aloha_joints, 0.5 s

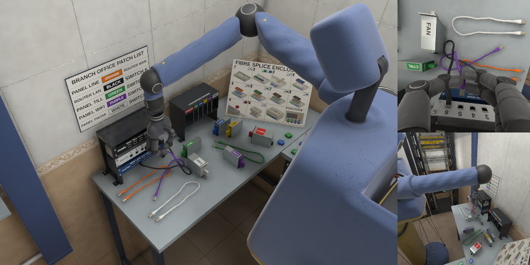R joints 98 14 -114 94 -70 10 76, 743 18 139, -7 -3 -100, -5 100 -3, 0, tips 0 -13 159, 15 5 160, -15 13 160. Torso joints 890. Base. Camera -125 637 1205, 54 -51 -67, -69 -73 1
[1.716, 0.248, -1.998, 1.642, -1.218, 0.175, 1.332, 0.00, 0.000, -0.013, 0.159, 0.015, 0.005, 0.160, -0.015, 0.013, 0.160, 0.890, 0.000, 0.000, 0.000]

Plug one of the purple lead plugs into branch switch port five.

[1.723, 0.226, -2.025, 1.590, -1.208, 0.217, 1.364, 0.00, 0.000, 0.002, 0.149, 0.015, -0.006, 0.153, -0.015, 0.000, 0.153, 0.888, 0.000, 0.000, 0.000]
